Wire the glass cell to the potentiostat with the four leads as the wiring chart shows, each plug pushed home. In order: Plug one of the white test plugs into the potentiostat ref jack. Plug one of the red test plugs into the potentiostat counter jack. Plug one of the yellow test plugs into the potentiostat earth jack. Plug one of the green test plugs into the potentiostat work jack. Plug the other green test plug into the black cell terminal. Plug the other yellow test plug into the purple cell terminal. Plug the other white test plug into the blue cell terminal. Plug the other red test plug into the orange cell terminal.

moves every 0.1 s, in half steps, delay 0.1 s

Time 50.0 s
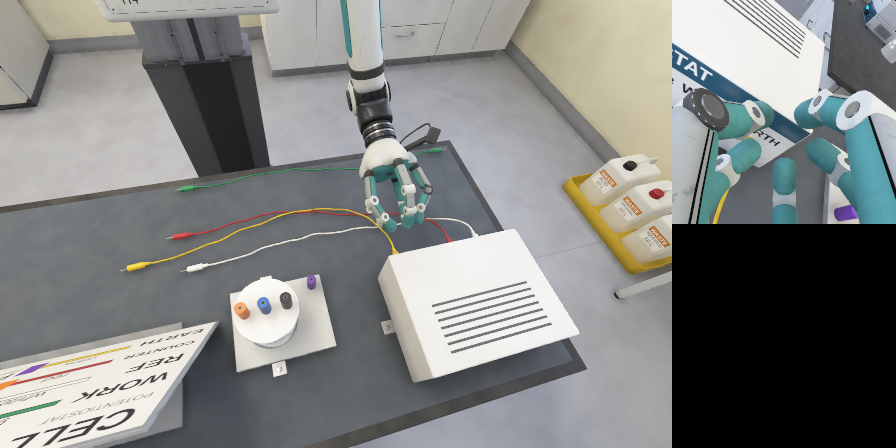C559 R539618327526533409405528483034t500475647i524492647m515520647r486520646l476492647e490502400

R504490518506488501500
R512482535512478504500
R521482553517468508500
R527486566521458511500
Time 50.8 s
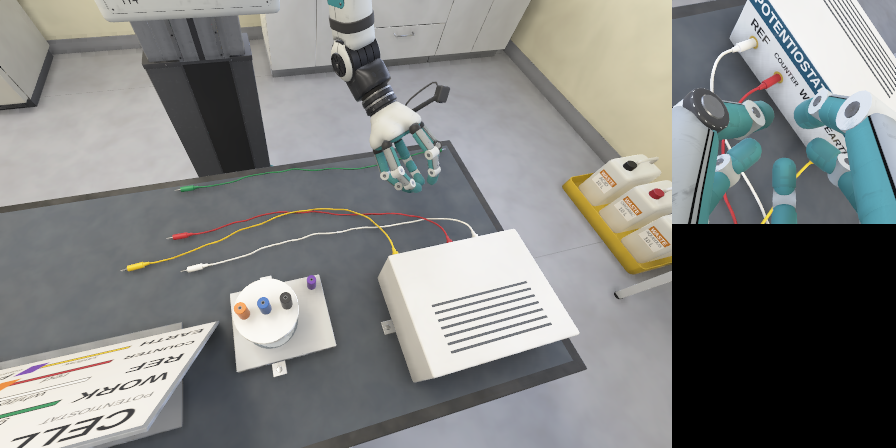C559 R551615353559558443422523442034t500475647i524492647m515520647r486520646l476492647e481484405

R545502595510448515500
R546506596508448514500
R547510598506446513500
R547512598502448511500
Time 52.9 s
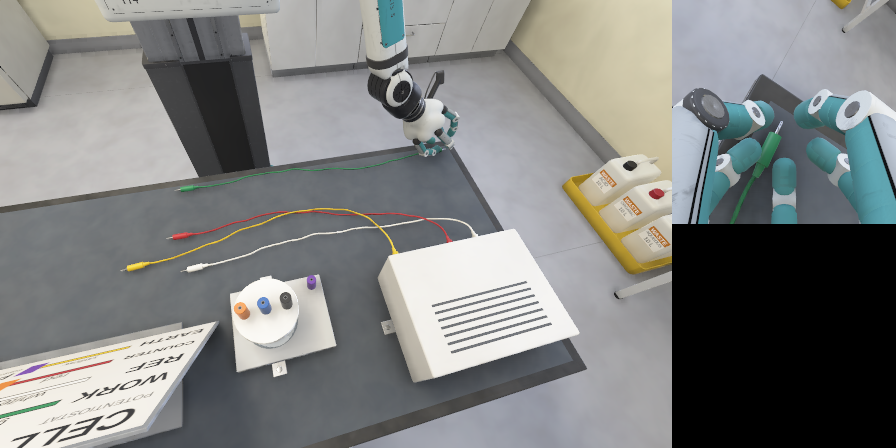C559 R577642403569570519503523403034t500475647i524492647m515520647r486520646l476492647e495505407

R497510502
R497508502t500502500i499501500m499499500r500499500l502501500
R498506501t500505500i495502500m497496500r502496501l505502500
R498504501t500508500i492503500r504494501
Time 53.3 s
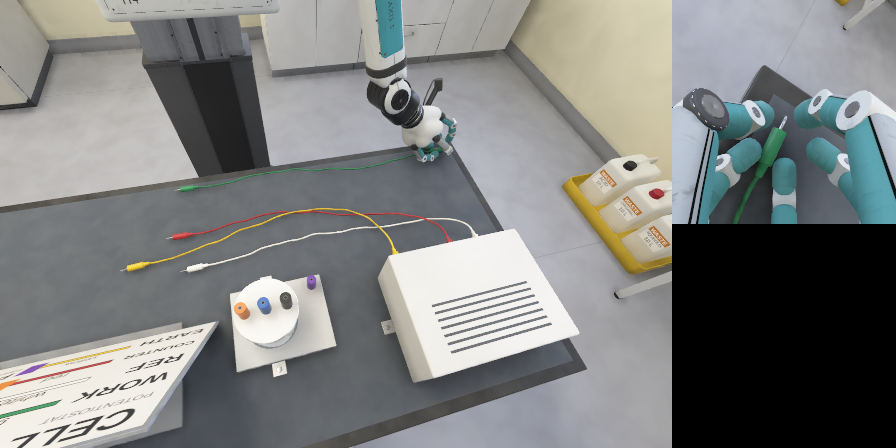C559 R577644403569570519503523403033t500476647i524492647m515520647r486520646l477493647e495507406

R498504501t500505500i495501500m497496500r502497500l505502500
R498504501t500505500i495502500m497496500r503495500l505502500
R498504501t500503500i496501500m497496500l504502500
R498504501t500502499i496501498m498497498r501496498l503502498
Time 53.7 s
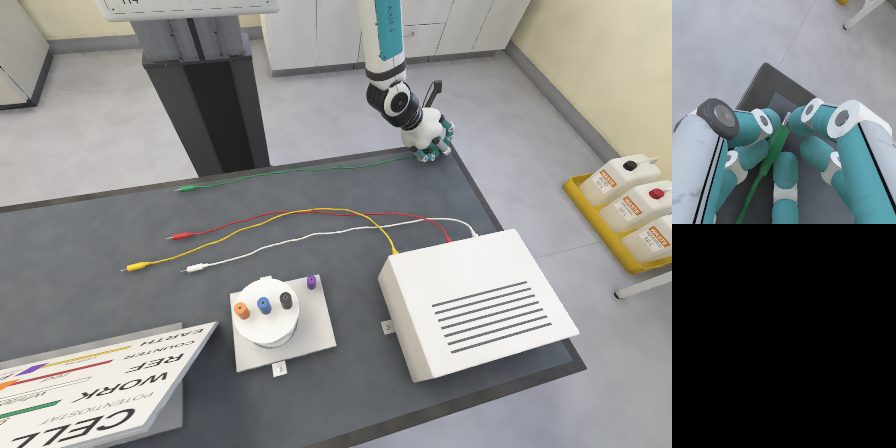C559 R577645402569570519503523403020t500483647i517495647m511515647r491516647l484493647e496508406

Rt500506497i491503496m495493496r503492496l507505496
Rt500509495i488504493m493490493r505488493l511507493
Rm494492495
Rt500503499i496501498m498497498r502492497l506505497
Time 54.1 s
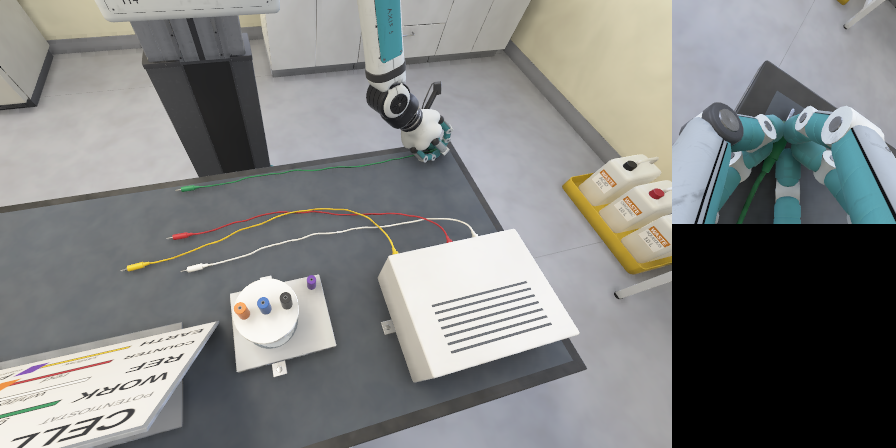C559 R577646402569570519503523403009t500489644i510497644m507509643r495513645l488493645e496509406

Rt500499501i501500501m501501501r499496499l501504499
hold
R498494501
R497490502t500498501i503499502m501502502r497498501l499504501
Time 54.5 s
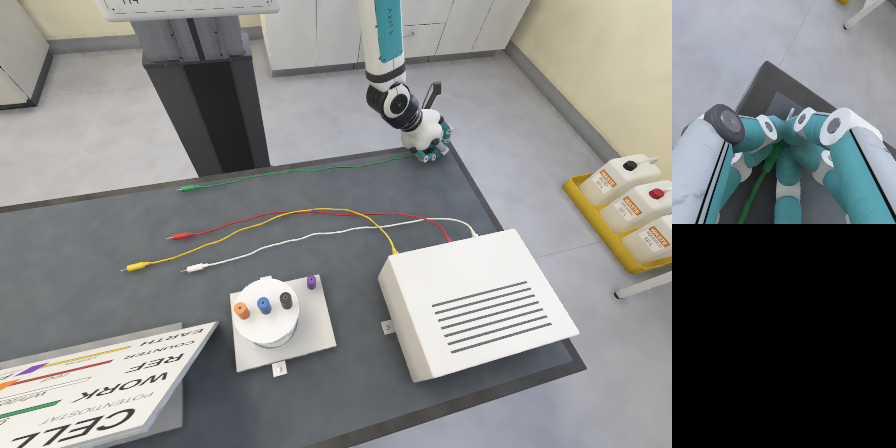C559 R577646402569570519503523403011t500487645i511496645m508510645r494514646l486492646e496509406

R497484502i503499502r496497501
R498480501t500498501l499505501
R498474501r497496500l501505500
R498468501r498495499l502505499
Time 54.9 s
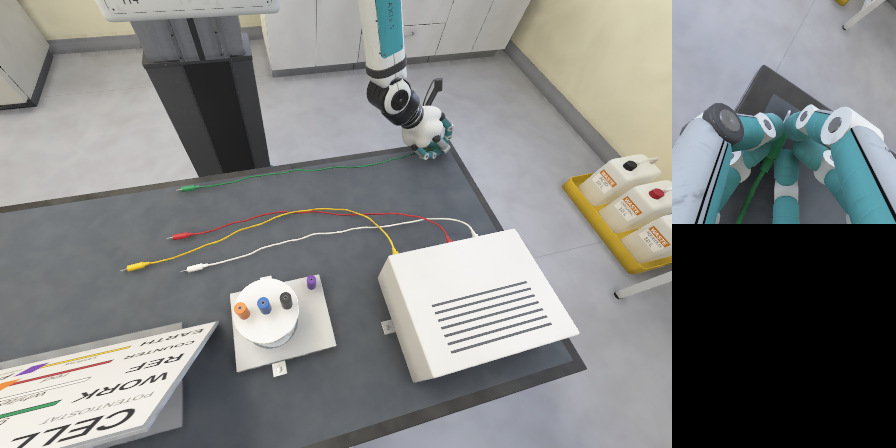C559 R577642402569569519503523403016t500485646i514496647m509512646r491515648l483493648e495505407

R497468502l503505498
R498468501r499494498l504506497
R498480501r499493498
Rr499492497l504506497
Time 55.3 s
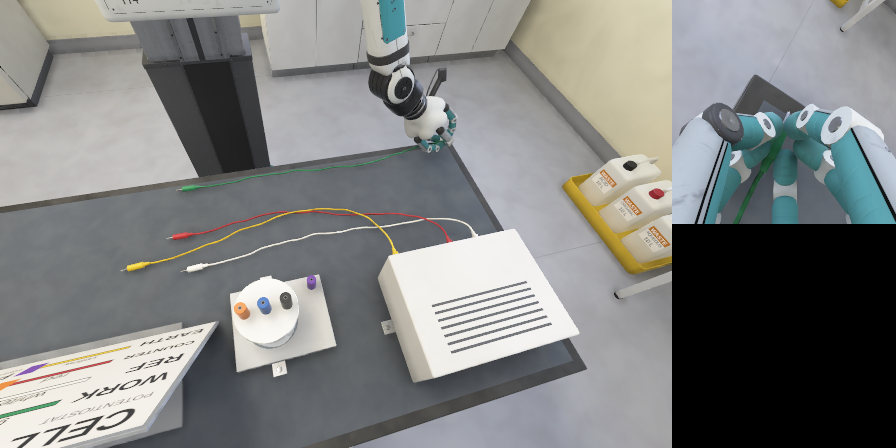C559 R577636402569570518503523403016t500485646i514496647m509512646r490515648l484494648e493500407

Rr500492497l505506497
Rr500492497l505507497
Rr500491496l505507496
R497494502
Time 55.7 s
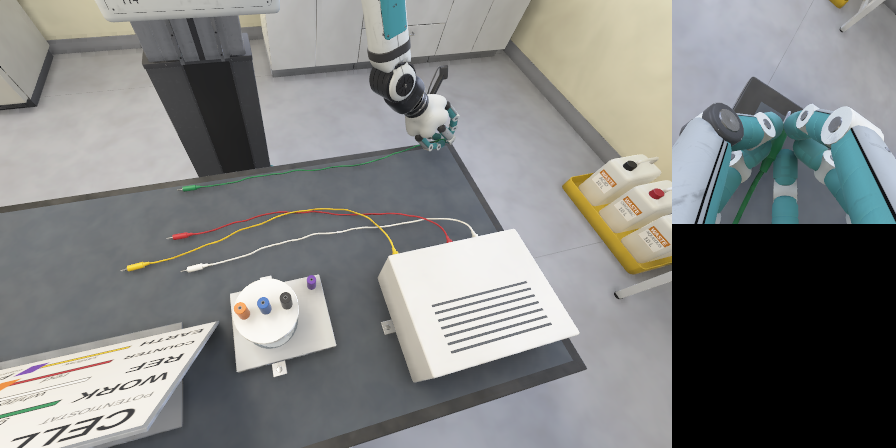C559 R577636402569570519503523403016t500485646i514496647m509512646r491515648l484494648e493500407

R493478497498508501500r499490496l505508496
R489462490498518501500l505508496
R483452480498530501500l505509496
R477450467498538501500r499490496
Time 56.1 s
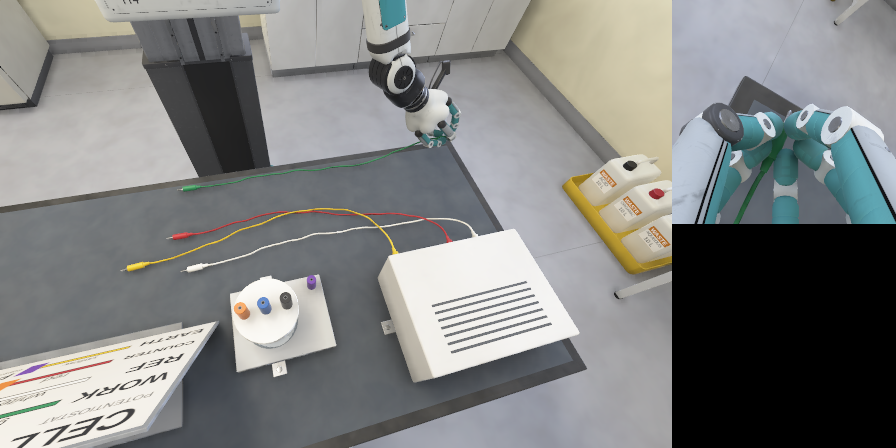C559 R575630399571570508490522403015t500485646i514496647m509512646r492514647l485493647e490493410

R469454454503546501500l505509496
R463464441504552500500r499489496l506510496
R459476431502554499500r498489496
R459486427501552497500
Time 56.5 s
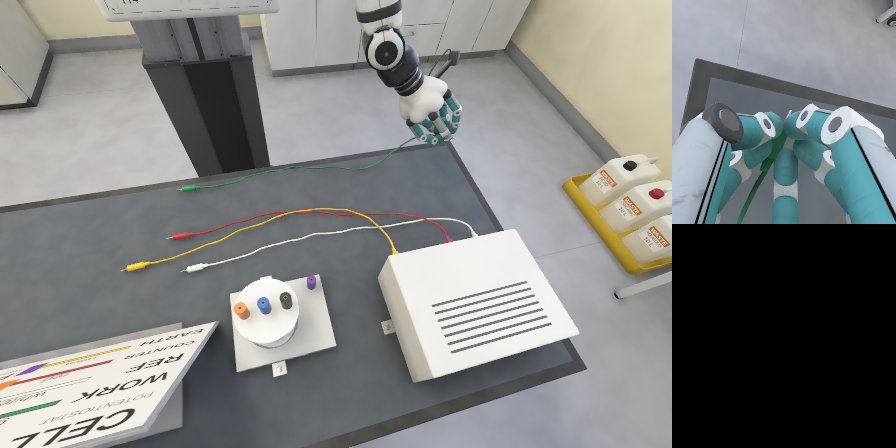C559 R568622386569570483455524414015t500485646i514496647m509512646r492514647l485494647e484485412

R458496422500552496500r498488496l506511496
R459504419498552497500
R461514418494552499500l506511495
R464520416492552498500l506512495
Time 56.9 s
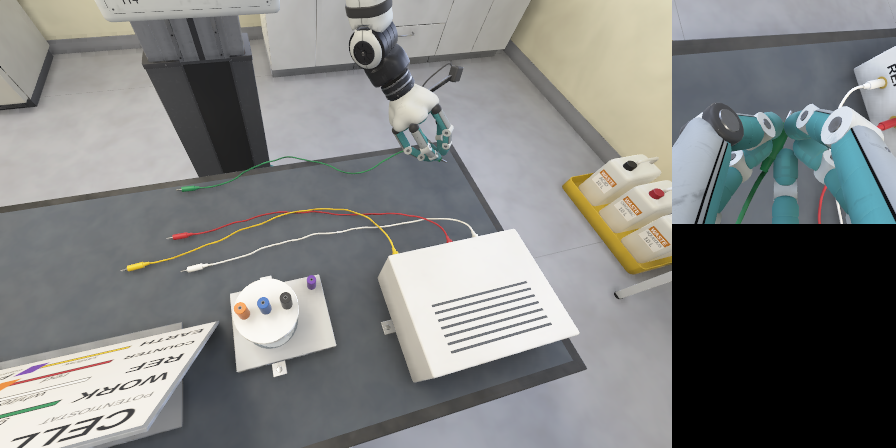C559 R561622370561569461429525434015t500485646i514496647m509512646r492514647l485494647e485486410

R468526414490550499500r498487495
R472528414488548500500
R477528418489548502500r498486495l506512494
R482528422491544501500l506513494
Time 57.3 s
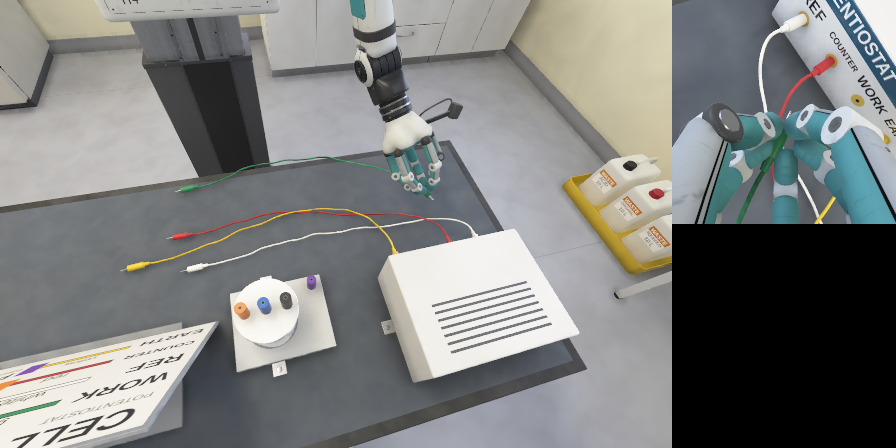C559 R554628350542565437410522463015t500485646i514496647m509512646r492514647l485494647e489496406

R488526432494538499500
R496522444498532497500
R500516455499524498500r497485494
R500510467499516498500l507514494
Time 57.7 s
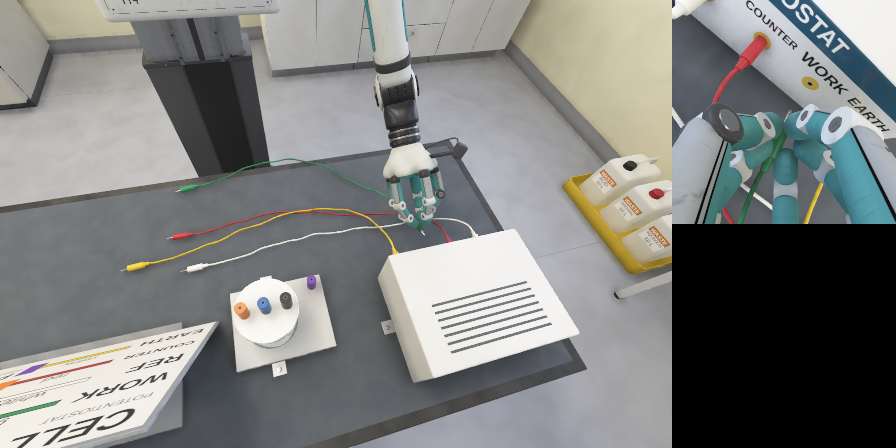C559 R552634334523563426403523490015t500485646i514496647m509512646r492514647l485494647e493505402

R499504484499508498500
Rr497485494
Rl507515494
R498498501r497484493
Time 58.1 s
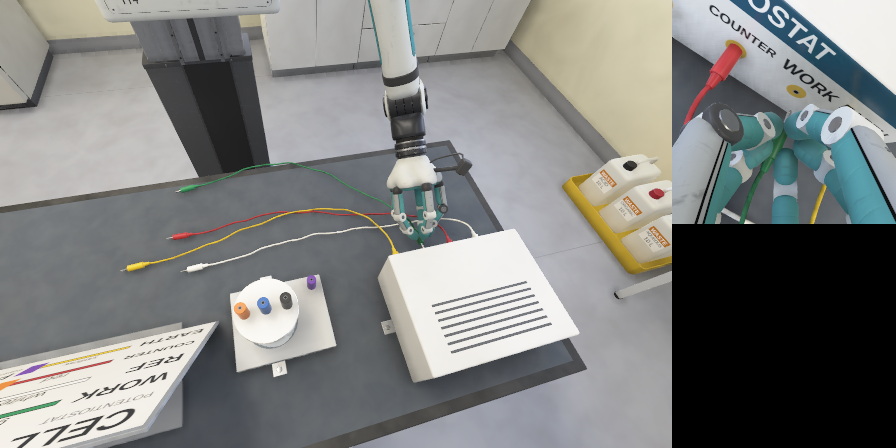C559 R552635332520563425403523493015t500485646i514496647m509512646r492514647l485494647e493507401

R499498498500502500500
R503498489503504501500l507515493
R507500481504504500500l507516493
R506500482r496483493
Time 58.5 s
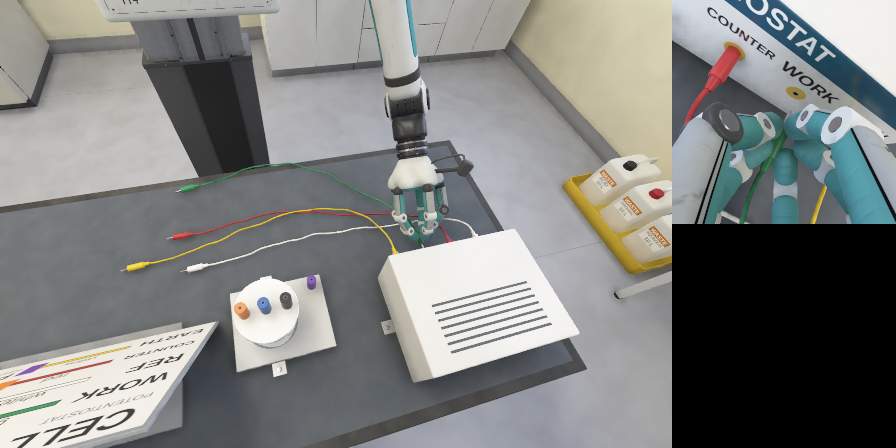C559 R553635330519564425403523495015t500485646i514496647m509512646r492513647l485494647e493509400

R503498489l507516493
R500496493
R499496494
hold
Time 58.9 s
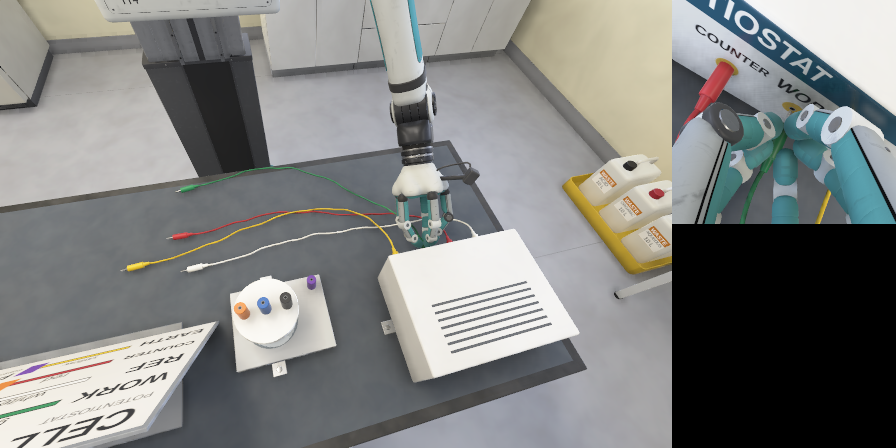C559 R554636327518565426403523496015t500485646i514496647m509512646r492513647l485494647e493509399

R498498497r496482493l508517492
R500498496
R500496496
Rl508517492
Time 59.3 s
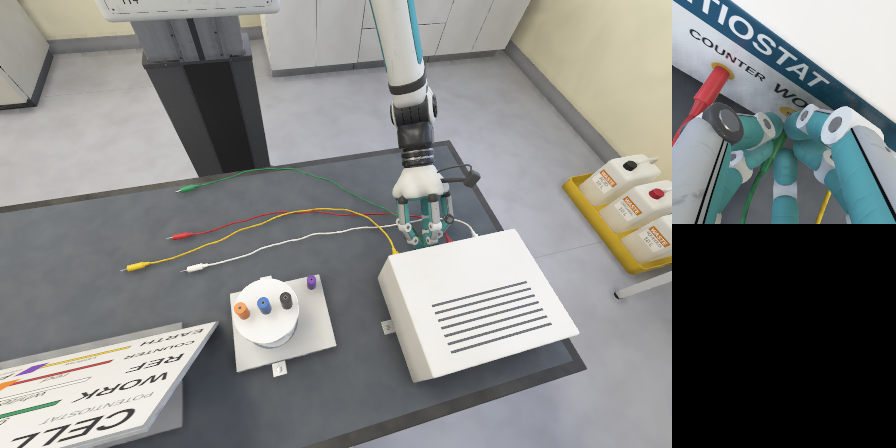C559 R554636326518565426403523496015t500485646i514496647m509512646r491514647l485494647e493510398

Rr496481492
hold
Rl509518492
hold
R499498498r496480491l509518491
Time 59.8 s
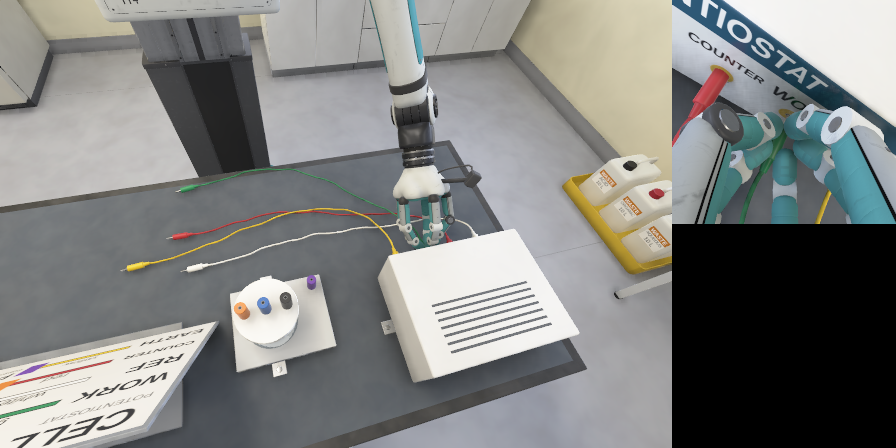C559 R554635326518565426403523496015t500485646i514496647m509512646r491514647l485494647e493510398

R500496496494500499500
R496496498489502497500r497480491l510518491
R497496502485500495500r498479491
R498498504482500494500l511518490
